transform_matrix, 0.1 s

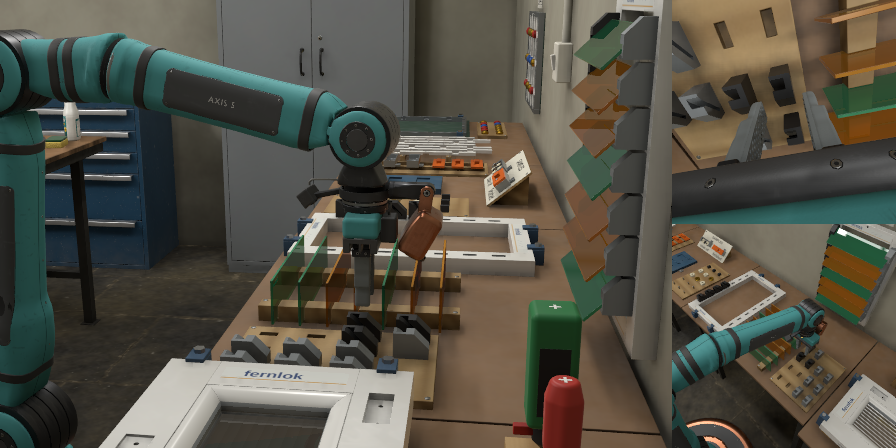R 600 -239 83, 0 0 -100, 30 95 0, 38. Base. Camera 393 -1343 483, 14 96 -26, 99 -15 -1
matrix: -0.955 0.298 -0.001 0.600 0.298 0.955 0.003 -0.239 0.002 0.003 -1.000 0.083; gripper: 0.038
base: 0.000 0.000 0.000

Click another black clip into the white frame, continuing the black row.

matrix: -0.955 0.298 -0.001 0.600 0.298 0.955 0.003 -0.239 0.002 0.003 -1.000 0.061
